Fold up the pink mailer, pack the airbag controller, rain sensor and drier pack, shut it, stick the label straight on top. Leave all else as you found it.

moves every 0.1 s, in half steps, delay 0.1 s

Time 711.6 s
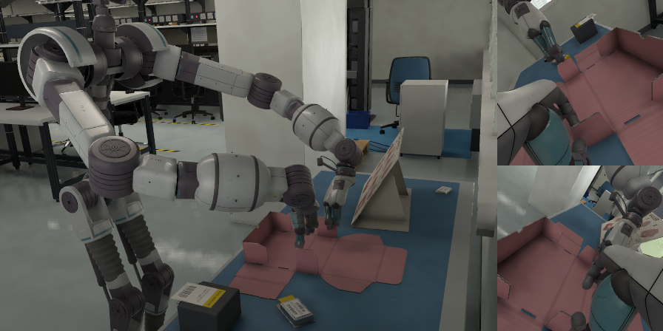C518 R528650552502600503539496592029t524524634i524592636m508555593e414573501 L560663595499600500539500592005t524460631i527424633m509446590e510565697

R422510598489500506500t500499500e472494478 Lt500500502i500502502
R422518598489500506500e480498485 Lt500497501
R433534585491500505500e489508495 Lt500496500i501505500
R448552563492500503500 Lt500495500i501505500
R471582536 Li501505500
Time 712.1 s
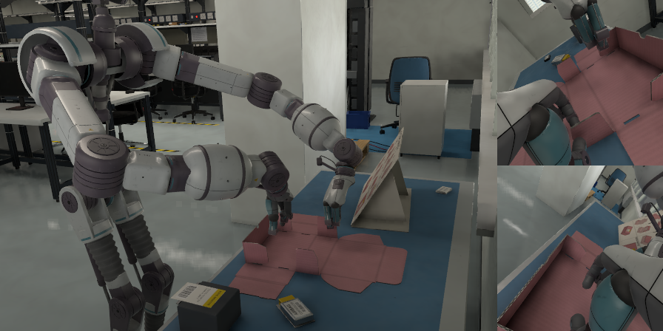C518 R512655572498600495539506592030t524523634i524592636m508555593e410572498 L560663595500600500538500592003t525459633i527427635m509446593e510564697

R490594515 Lt499497500i500505500
R499582502 Lt499497500i500505500
R500556500 Lt500496500i500504500
R501536498e504510512 Lt500496500
R498532499e504508510 Lt501498499i501502499
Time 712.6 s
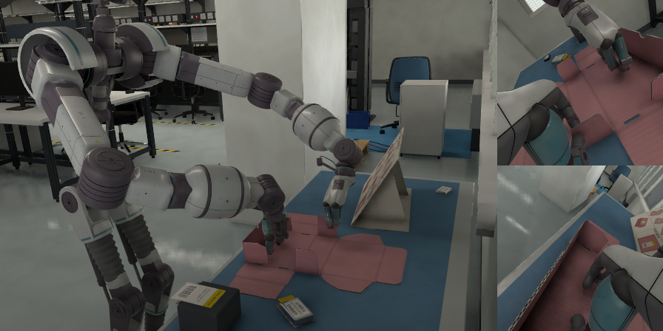C518 R509674575497600494539507592030t524523634i524592636m508555593e410582504 L560663595500600500539500592000t524454634i527433636m509446593e510564697

R500524500500500500500 Lt501492495i502509495m500500497
R497520501 Lt502486492i503514491m500501496
Lt502485491i503515490
R496514498i499503503 Lt502484491i503516490m500500496
Ri499504503 Lm500500496
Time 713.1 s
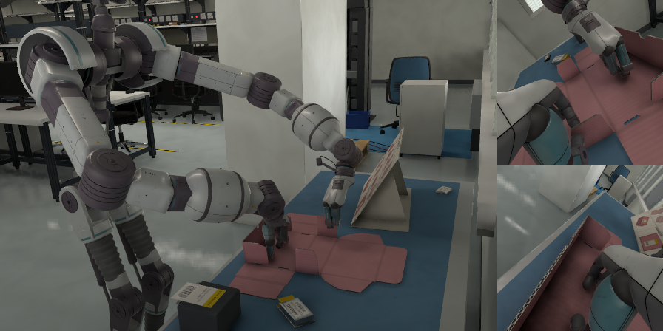C518 R510676576498600495539506592029t524523634i525590634m508555593e410583505 L560663595500600500539500592000t524453633i528434635m509446588e510564697

Ri499505504 Lm500500496
Lm500500496
Ri499506504
R496520498 Lm500500496
R496530498i499507505
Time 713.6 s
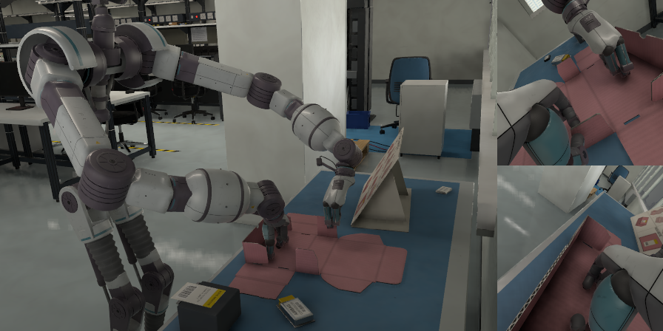C518 R510676576498600495539505592029t524523634i525590634m508555593e410583505 L560663595500600500538500592000t524453633i528434635m509446583e510565697

R496534498i498508505 L499498502m500499497
R495534496i498509507 L497494503
Ri498510507 L490490504
Ri498511507 L484486507m500499499
Ri497512508 L476482512e505478536
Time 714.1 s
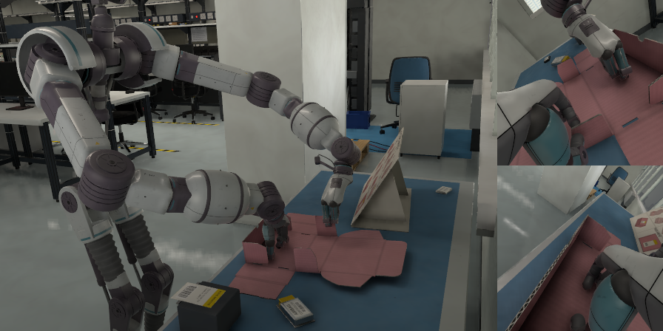C518 R510676576498600496539504592028t524523634i525589633m508555593e410584505 L558661596500600500538500592000t524453633i528434636m509445579e510563700

Ri497513508 L469482513e504476543
Ri497514509 L460482518e500476548
Ri497515509 L454486518e498482549
Ri497516509 L449494520e495484550
L449502520e495490545
